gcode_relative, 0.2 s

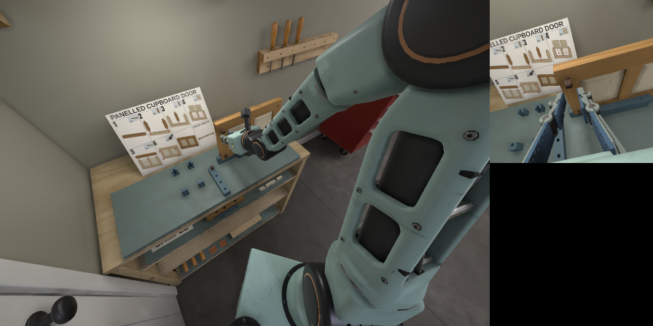R 458 345 1054, 55 61 -56, 75 -67 0, 26. Base. Camera -7 154 1524, 60 16 -79, 26 -97 0

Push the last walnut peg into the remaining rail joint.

G91 G1 X0.0 Y0.0 Z0.0 A0.0 B0.0 C0.0 S0.0
